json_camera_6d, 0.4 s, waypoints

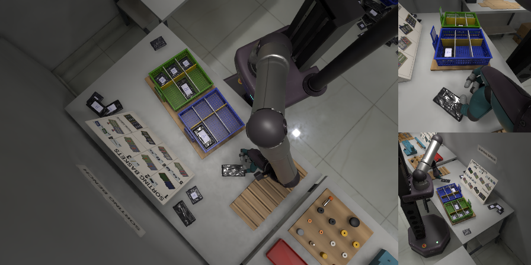R 183 133 1127, -46 38 80, -24 -92 30, 8, tips 18 30 106, 18 64 108, 7 43 75, -10 41 64, -21 39 59. Base. Camera 1972, 0 -16 -99
{"arm": {"position": [0.183, 0.133, 1.127], "rotation": [-0.853, 0.057, -0.519, -0.242, -0.924, 0.296], "gripper": 0.008, "thumb": [0.018, 0.030, 0.106], "index": [0.018, 0.064, 0.108], "middle": [0.007, 0.043, 0.075], "ring": [-0.010, 0.041, 0.064], "little": [-0.021, 0.039, 0.059]}, "base": [0.000, 0.000, 0.000]}

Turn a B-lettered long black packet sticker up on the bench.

{"arm": {"position": [0.177, 0.155, 1.138], "rotation": [-0.997, 0.011, -0.072, -0.024, -0.981, 0.193], "gripper": 0.028, "thumb": [0.016, 0.015, 0.111], "index": [0.016, 0.080, 0.113], "middle": [0.007, 0.043, 0.075], "ring": [-0.010, 0.040, 0.066], "little": [-0.021, 0.039, 0.059]}, "base": [0.000, 0.000, 0.000]}
